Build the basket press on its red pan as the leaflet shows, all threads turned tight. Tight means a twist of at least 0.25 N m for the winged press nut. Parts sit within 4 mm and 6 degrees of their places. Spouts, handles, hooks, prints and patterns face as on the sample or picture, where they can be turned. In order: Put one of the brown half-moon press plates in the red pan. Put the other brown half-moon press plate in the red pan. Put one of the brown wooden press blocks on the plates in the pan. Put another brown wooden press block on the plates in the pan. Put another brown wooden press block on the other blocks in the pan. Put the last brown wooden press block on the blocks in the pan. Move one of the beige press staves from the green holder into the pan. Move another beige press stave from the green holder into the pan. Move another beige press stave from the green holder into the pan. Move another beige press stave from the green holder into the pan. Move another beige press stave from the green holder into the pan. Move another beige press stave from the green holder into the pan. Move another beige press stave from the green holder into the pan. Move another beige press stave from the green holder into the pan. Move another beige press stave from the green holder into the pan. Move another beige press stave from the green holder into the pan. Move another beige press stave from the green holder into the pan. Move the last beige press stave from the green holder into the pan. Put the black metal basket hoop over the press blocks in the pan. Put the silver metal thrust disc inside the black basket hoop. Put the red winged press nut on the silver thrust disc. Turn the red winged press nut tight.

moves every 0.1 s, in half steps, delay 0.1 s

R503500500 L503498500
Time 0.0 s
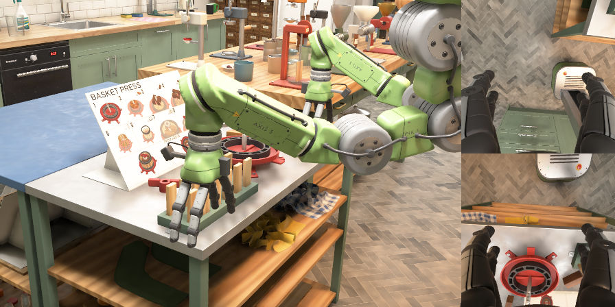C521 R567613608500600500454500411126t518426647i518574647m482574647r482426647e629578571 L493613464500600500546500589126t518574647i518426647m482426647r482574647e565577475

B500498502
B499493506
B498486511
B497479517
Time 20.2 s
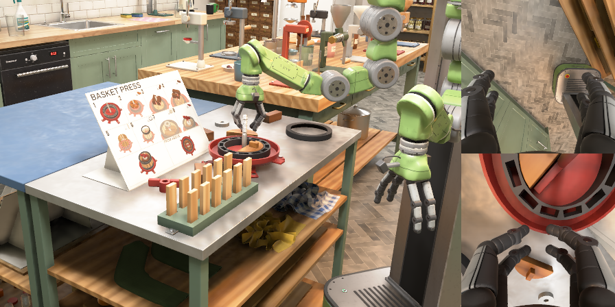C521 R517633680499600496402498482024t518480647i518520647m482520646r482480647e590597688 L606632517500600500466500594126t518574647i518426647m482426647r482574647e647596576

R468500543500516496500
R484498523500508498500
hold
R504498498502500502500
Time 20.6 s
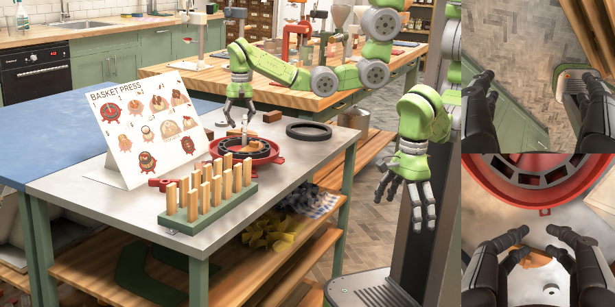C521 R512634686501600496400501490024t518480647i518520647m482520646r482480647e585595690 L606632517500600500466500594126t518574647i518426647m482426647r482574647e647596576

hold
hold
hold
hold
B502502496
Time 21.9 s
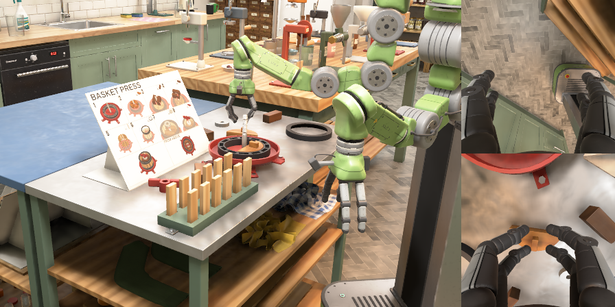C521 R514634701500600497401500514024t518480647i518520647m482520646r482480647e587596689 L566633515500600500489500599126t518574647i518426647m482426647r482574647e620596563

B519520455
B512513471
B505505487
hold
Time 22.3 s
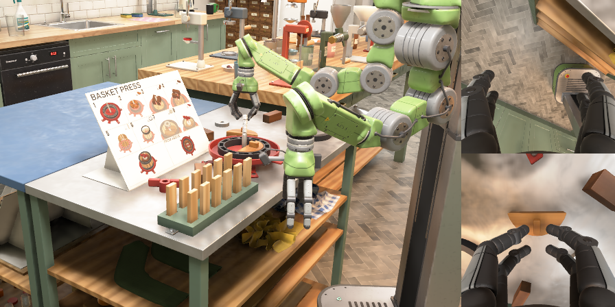C521 R517634710499600497404500527024t518480647i518520647m482520646r482480647e588596688 L542633519501600500503500600126t518574647i518426647m482426647r482574647e603595559

hold
hold
hold
hold
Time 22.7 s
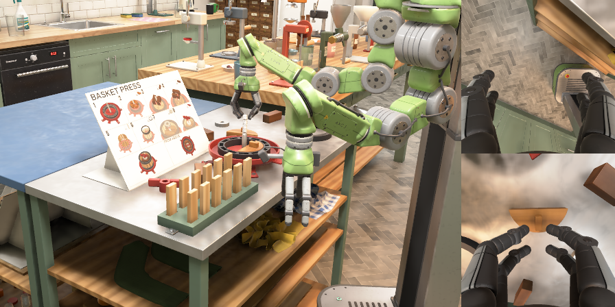C521 R519633712499600497404500528024t518480647i518520647m482520646r482480647e588596688 L543632520500600500503500600126t518574647i518426647m482426647r482574647e603596560

hold
hold
hold
R505500503
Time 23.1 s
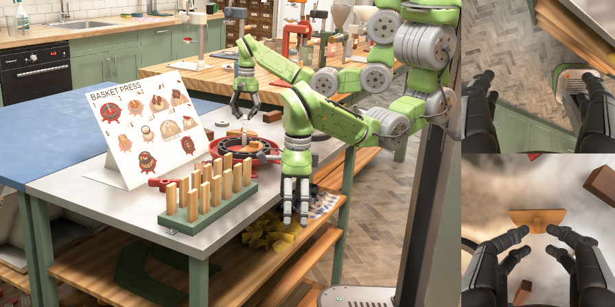C521 R518634711499600497404500528024t518480647i518520647m482520646r482480647e587596688 L542632519500600500503500600126t518574647i518426647m482426647r482574647e603596559

R505502503498500501500
hold
R502500501
hold
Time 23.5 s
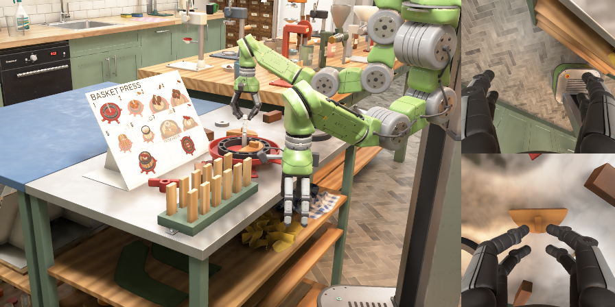C521 R518634711499600496404500528024t518480647i518520647m482520646r482480647e588596688 L542632520500600500503500600126t518574647i518426647m482426647r482574647e603596559

hold
R502520499e503506497
R502542499t500503500i500497500m500497500r500503500e505514496
R502550499500502500500t500505500i500495500m500495500r500505500e507520496
R500544500t500505500i500495500r500505500
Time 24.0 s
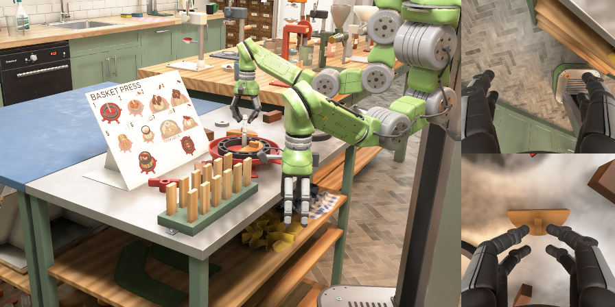C521 R518640712499600496404500528022t518481647i518519647m482518646r482481647e589599688 L542632519500600500503500600126t518574647i518426647m482426647r482574647e603596559

R502526499t500505500i500495500m500495500r500505500
Rt500505500i500495500m500495500r500505500
Rt500505500i500495500m500495500r500505500
Rt500500499i500499500m500495500r500505500
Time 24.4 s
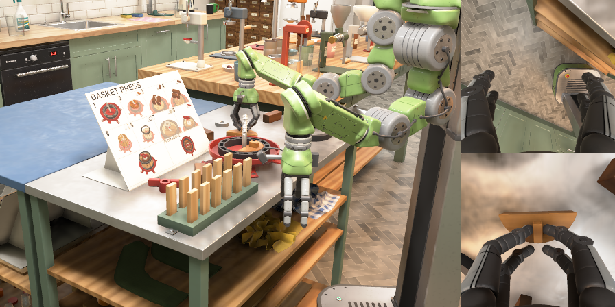C521 R518645711499600496404500528011t518487647i518514647m482513647r482487647e589600688 L542632520500600500503500600126t518574647i518426647m482426647r482574647e603596559

Rt500499499m500495500r500505500
Rm500495500r500505500
Rm500495500r500505500
Rt500509497i500486495m500490495r500511495
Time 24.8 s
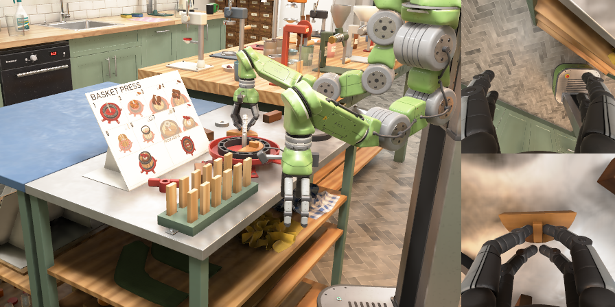C521 R518645711499600496404500528012t518486646i518514647m482508647r482492647e589600688 L542632520500600500503500600126t518574647i518426647m482426647r482574647e603596559

Rt500517492i500475487m500479487r500521487
Rt500523488i500467481m500471480r500529480
R502496499i500469482m500472482
R501480498500498500500i500469482
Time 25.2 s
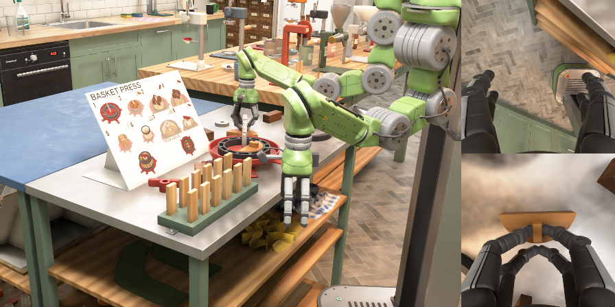C521 R518645712499600496404500528008t518488646i518512646m482505645r482495645e589601688 L542632520500600500503500600126t518574647i518426647m482426647r482574647e603596559

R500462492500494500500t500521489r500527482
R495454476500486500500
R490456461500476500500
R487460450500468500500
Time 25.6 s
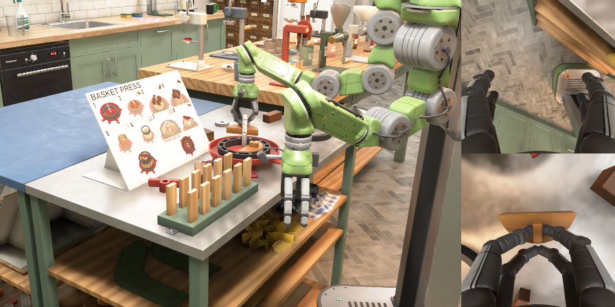C521 R517637708499600496402500521008t518488646i518512646m482505645r482495645e588595686 L542632520500600500503500600126t518574647i518426647m482426647r482574647e603596559

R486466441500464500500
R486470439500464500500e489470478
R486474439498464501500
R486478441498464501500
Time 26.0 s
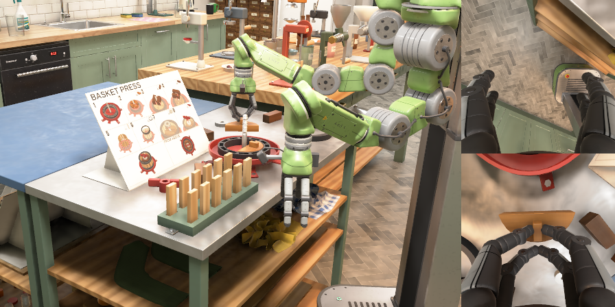C521 R514630696500600497400500495008t518488646i518512646m482505645r482495645e586589682 L542632519500600500503500600126t518574647i518426647m482426647r482574647e603595560

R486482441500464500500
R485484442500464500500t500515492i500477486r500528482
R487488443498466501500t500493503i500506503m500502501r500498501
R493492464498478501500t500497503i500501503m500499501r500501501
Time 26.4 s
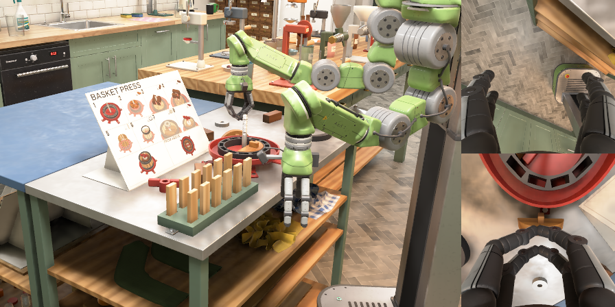C521 R511627683501600497405500468000t518494643i518504643m482505645r482495645e583586677 L542632519500600500503500600126t518574647i518426647m482426647r482574647e603595560

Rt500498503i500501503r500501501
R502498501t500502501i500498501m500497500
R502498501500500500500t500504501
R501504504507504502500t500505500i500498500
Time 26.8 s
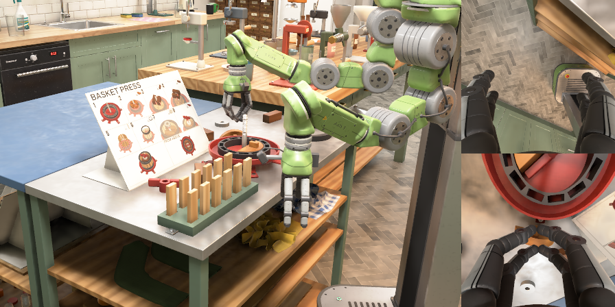C521 R510626680501600496407500462000t518491646i518506647m482507647r482493647e583586676 L542632519500600500503500600126t518574647i518426647m482426647r482574647e603595560

R500510508517512507500t500504498i500493497m500492496r500508496
R502514512524516510500t500504498m500492497r500508497
R502514514528518510500r500508497
R500516515530518510500
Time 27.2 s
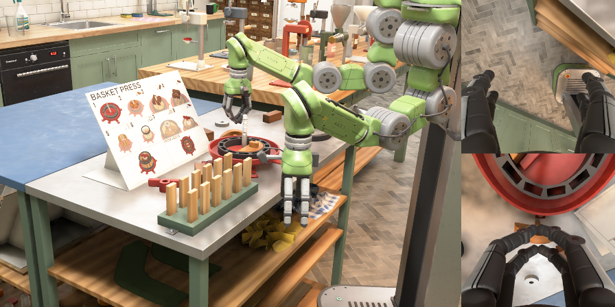C521 R509629682497599510405500470000t518493647i518505646m482506647r482494647e586591674 L542632519500600500503500600126t518574647i518426647m482426647r482574647e603595560

R500518513531520507500i500494498
R500522513529518506500m500493497r500507497
R500526513529516506500t500503498m500494497
R500532508520512504500
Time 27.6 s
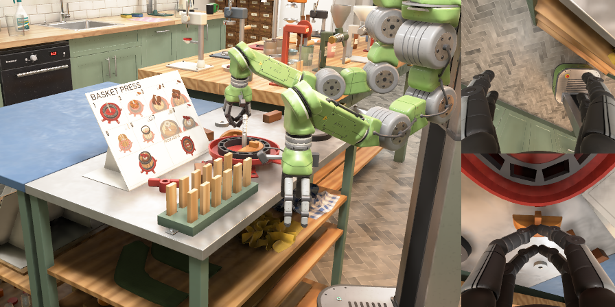C521 R509632685495595530402500482000t518493647i518505647m482506647r482494647e586594671 L542632519500600500503500600126t518574647i518426647m482426647r482574647e603595560

R501534504509506502500r500506497
R500524508
R500508515498500501500
R500498521492500500500i500495498
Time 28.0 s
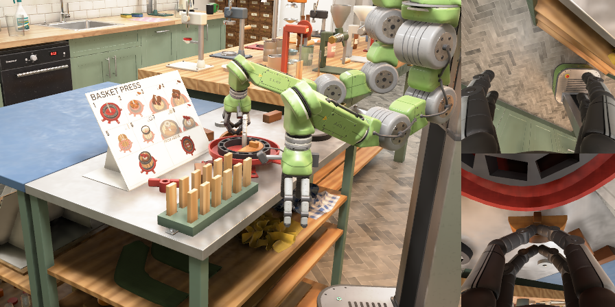C521 R509639687495592539401500488000t518492646i518505647m482506647r482494647e587598669 L542632519500600500503500600126t518574647i518426647m482426647r482574647e603595560

R500492527487500500500m500495498
R499490532485500498500t500508496i500489494m500488494r500512494
R499494532485500498500t500512494i500484491m500482491r500518491
R499498532485500498500t500511495i500484492m500483492r500517492
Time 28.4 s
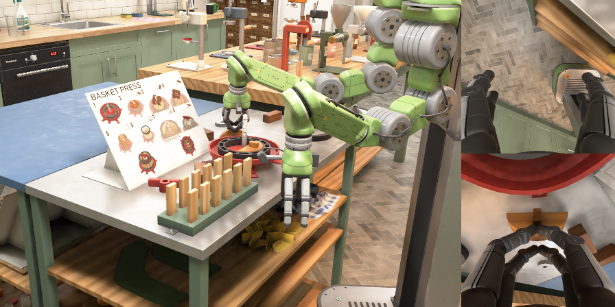C521 R508638692496595530401500488000t518493646i518504646m482506647r482494647e585597674 L542632519500600500503500600126t518574647i518426647m482426647r482574647e603595559

R499500532482500497500i500486493m500484492
R498504534482500497500t500512495i500484492m500482491r500519491
R498508534483500499500t500515493i500480489m500478488r500522488
R498514534483500499500t500517492i500477487m500475486r500525486
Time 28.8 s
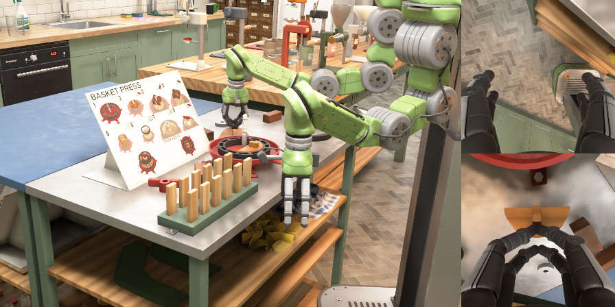C521 R507638699498598518401500488000t519493646i518503646m482505646r482495647e583595679 L542632519500600500503500600126t518574647i518426647m482426647r482574647e603595560

R499518532482500497500t500519490i500474484m500472483r500529483
R499522530482500497500t500521489i500471482m500469481r500531481
R499522525485500498500t500521488i500471481m500469480r500531480
R499518523485500500500t500515492i500479488m500477487r500523487
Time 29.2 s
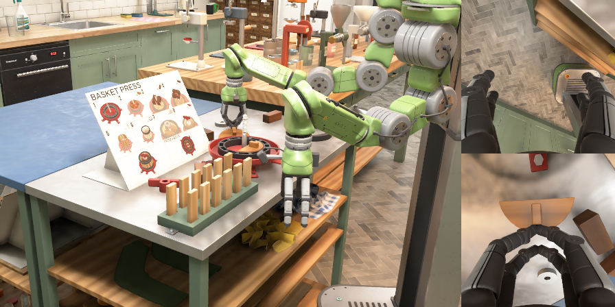C521 R507641704499600506401500488000t519494646i518503646m482505646r482495647e581595684 L542632520500600500503500600126t518574647i518426647m482426647r482574647e603595560

R502516520487500500500t500510495i500485493m500484492r500516492
R501504516492500500500t500506497i500490495m500488494r500512494
R502490512t500497499i500502498m500500498r500500498
R501474502t500489500i500513500m500512500r500488500
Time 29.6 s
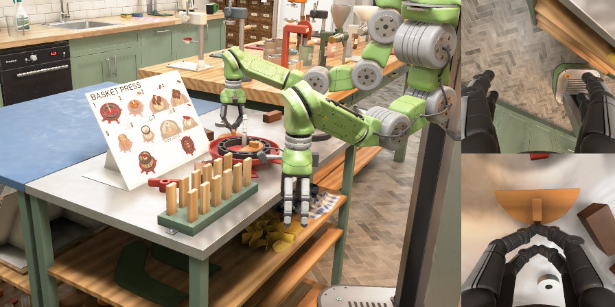C521 R506644709500600497401500488000t519493646i518504646m482505647r482494647e579594688 L542632520500600500503500600126t518574647i518426647m482426647r482574647e603595560

R503464489t500488501i500516501m500514500r500486500
R506462477
R505466469
R504474472499500498500e501480489 Le498502499
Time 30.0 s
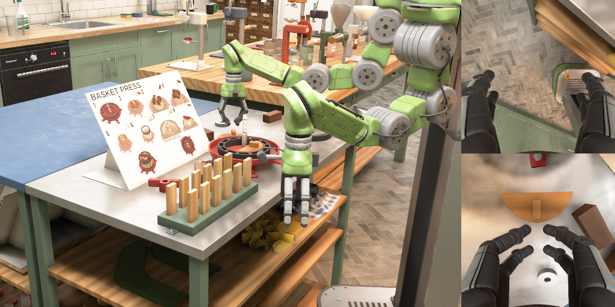C521 R506637706500600497401499488022t519481647i518519647m482518646r482482647e579592687 L542632520500600500503500600126t518574647i518426647m482426647r482574647e603595560

R504484480
R503492489
hold
hold
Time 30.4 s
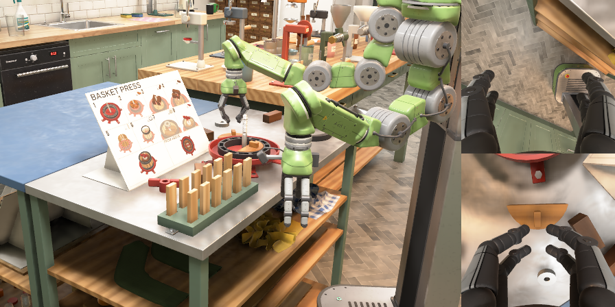C521 R507634702501600497401500488024t519480647i518520647m482520647r482480647e579590686 L542632519500600500503500600126t518574647i518426647m482426647r482574647e603596559

R504520493
R506540486t500504500i500497500m500497500r500503500
R507550488t500506500i500494500m500495500r500505500
R503544495t500506500r500505500
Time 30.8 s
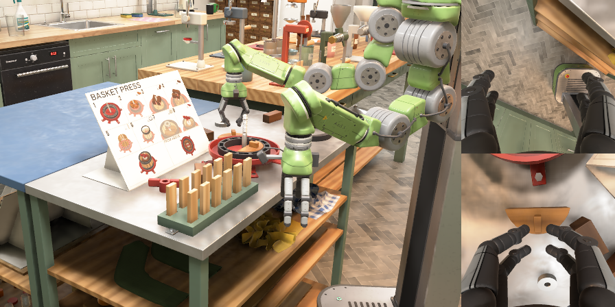C521 R507640700501600497401500488021t519482647i518519647m482519647r482481647e581594684 L542632519500600500503500600126t518574647i518426647m482426647r482574647e603596559

R502526499t500506500i500494500m500495500r500505500
Rt500506500i500494500m500495500r500505500
Rt500501499i500499499m500495500r500505500
Ri500499499m500495500r500505500
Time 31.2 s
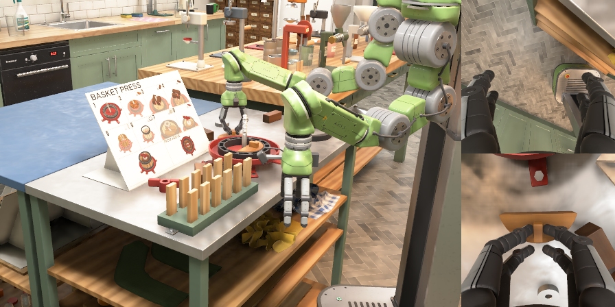C521 R507645700501600497401500488011t519487648i518514648m482513647r482487647e581596684 L542632520500600500503500600126t518574647i518426647m482426647r482574647e603596559

Rm500495500r500505500
Rm500495500r500505500
Rm500495500r500505500
Rt500509497i500487495m500489495r500511495
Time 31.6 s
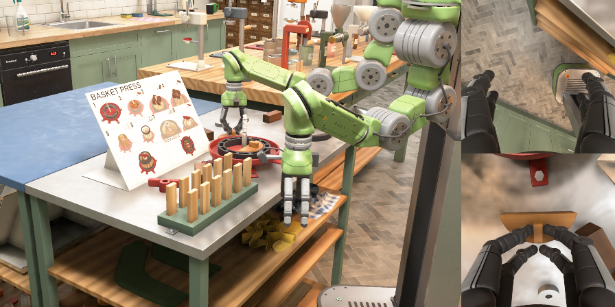C521 R507645700501600497401500488012t519486647i518515647m482507647r482493647e581596684 L542632519500600500503500600126t518574647i518426647m482426647r482574647e603596559

Rt500517492i500476488m500479487r500522487
Rt500523488i500468482m500471480r500529480
R502496499
R501478498r500528482
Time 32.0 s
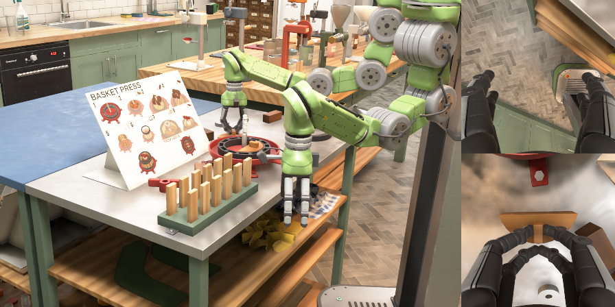C521 R507645700501600497401500488008t519489646i518513646m482505645r482495645e581596684 L542632519500600500503500600126t518574647i518426647m482426647r482574647e603596559

R502458493498496501500i500469483m500472482r500528482
R501444475498486501500
R499438456500476500500
R497442442500468500500
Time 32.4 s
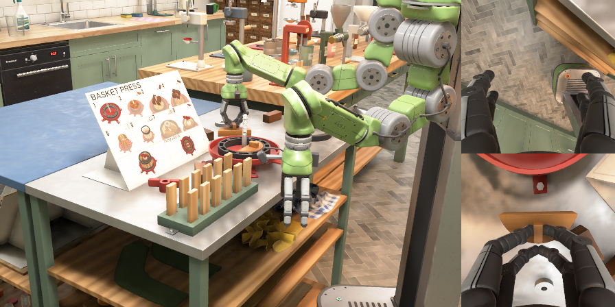C521 R507636696500600496402500481008t519489646i518512646m482505645r482495645e581592684 L542632520500600500503500600126t518574647i518426647m482426647r482574647e603596559

R497452434500464500500
R496466430500462500500
R495476428500464500500
R497486428500464500500
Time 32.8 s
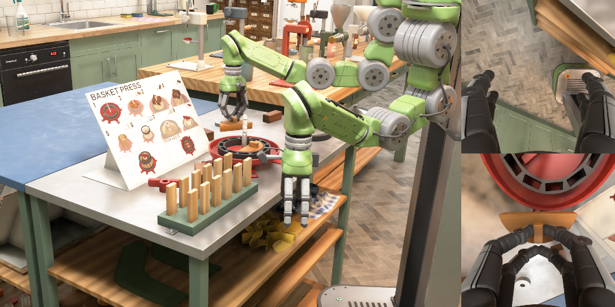C521 R506626680501600497412500453008t519489646i518512646m482505645r482495645e579585676 L542632519500600500503500600126t518574647i518426647m482426647r482574647e603596559

R497490428498464501500
R498494430498464499500
R498496432500464500500
R501502433500462500500
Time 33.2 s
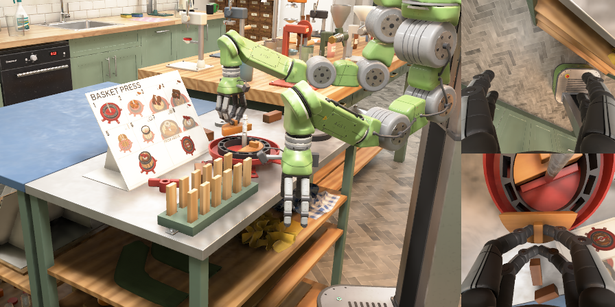C521 R505625666503600497425500434008t519489646i518512646m482505645r482495645e578583672 L542632519500600500503500600126t518574647i518426647m482426647r482574647e603596560

R504506438500464500500
R506510450498470501500
R506512465498476501500
R506508484
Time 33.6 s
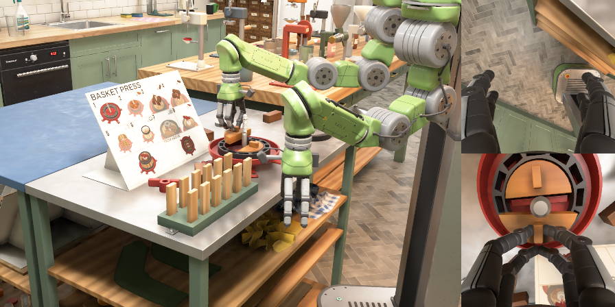C521 R505628653503600498446500416008t519489646i518512646m482505645r482495645e578584665 L542632519500600500503500600126t518574647i518426647m482426647r482574647e603596559

R503502497500496500500
hold
hold
hold
hold
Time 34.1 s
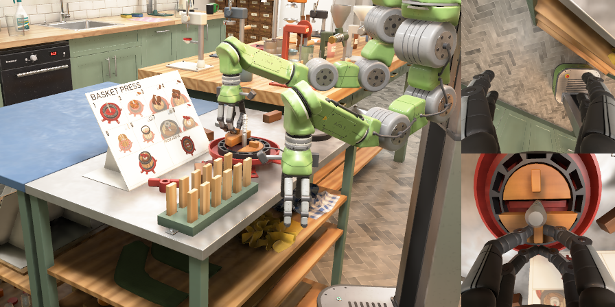C521 R505628652503600498447500415008t519489646i518512646m482505645r482495645e578584665 L542632519500600500503500600126t518574647i518426647m482426647r482574647e603596559

R502504501499500502500
R505512503
R505522503
R502528501
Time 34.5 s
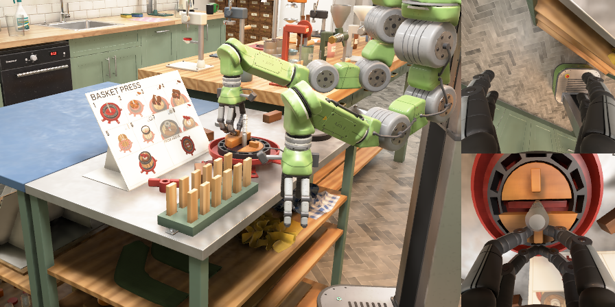C521 R506631652502600498447499415008t519489646i518512646m482505645r482495645e579586665 L542632519500600500503500600126t518574647i518426647m482426647r482574647e603596559

R502526501
R502522501
R502514501
hold
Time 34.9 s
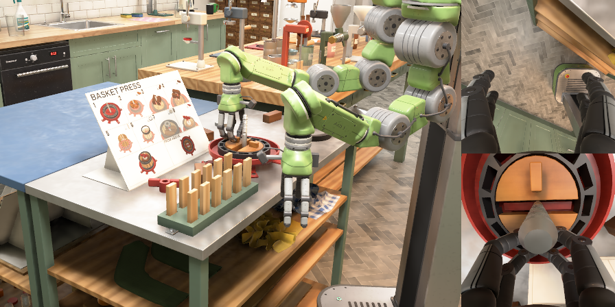C521 R506636652502600498447499415008t519489646i518512646m482505645r482495645e579589665 L542632519500600500503500600126t518574647i518426647m482426647r482574647e603596559

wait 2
R502500501t500511495i500483493m500485492r500515492
Rt500501500i500499500m500499500r500501500
Rt500499500i500501500m500501500r500499500
R502498501t500499500i500501500m500501500r500499500
R502486501t500498499i500501499m500501499r500499499
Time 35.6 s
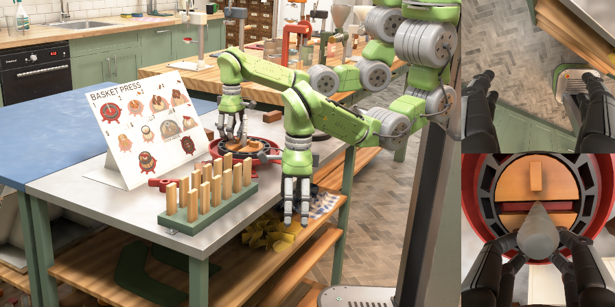C521 R506636652502600498447499415012t519487646i518515647m482507646r482493646e579589665 L542632519500600500503500600126t518574647i518426647m482426647r482574647e603596559

R501470504t500498499i500502499m500502499r500498499
R501462510501498502500t500494500i500506500m500509500r500490500
R499462519501498504500i500505501m500510501r500490501
R496466541504498507500t500498501i500502501
